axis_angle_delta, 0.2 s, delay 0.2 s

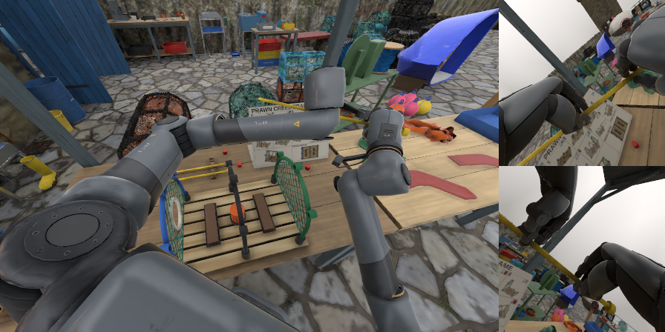R 653 -112 380, 87 -1 -49, 49 5 87, 6, tips 17 32 124, 24 56 125, 6 55 125, -13 52 122. L 656 11 383, 41 0 -91, -91 9 -41, 5, tips 17 -35 123, 24 -56 124, 6 -56 124, -13 -53 120. Base. Camera 122 33 656, 61 28 -74, 42 -91 0

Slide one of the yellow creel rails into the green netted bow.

right position: 0.0 0.0 0.0; rotation: 0.96 0.05 0.26 0.1; gripper: 1.6; thumb: 0.0 -0.5 0.1; index: 0.1 0.6 0.0; middle: 0.0 0.6 0.0; ring: -0.1 0.8 0.0
left position: 0.0 0.0 0.0; rotation: -0.94 -0.06 0.34 0.1; gripper: 0.0; thumb: 0.2 -1.8 -0.6; index: -0.1 1.0 -0.4; middle: 0.0 0.3 -0.1; ring: 0.0 0.2 -0.1
base: 0.0 0.0 0.0
